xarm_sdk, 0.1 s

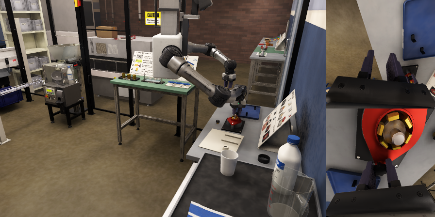R 496 -34 70, 0 0 -100, -97 -23 0, 24. L 441 259 179, 0 -1 -100, 82 -58 1, 30. Camera 276 -1651 746, -17 91 -39, 98 19 1
right.set_servo_cartesian([495.8, -34.1, 69.6, 179.9, 0.1, -76.8])
right.set_gripper_position(219)
left.set_servo_cartesian([440.8, 259.2, 178.5, 179.7, 0.2, 54.8])
left.set_gripper_position(272)

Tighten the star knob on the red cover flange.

right.set_servo_cartesian([496.0, -35.1, 69.6, 179.9, 0.1, -77.9])
right.set_gripper_position(0)
left.set_servo_cartesian([441.3, 258.8, 178.5, 179.6, 0.2, 54.8])
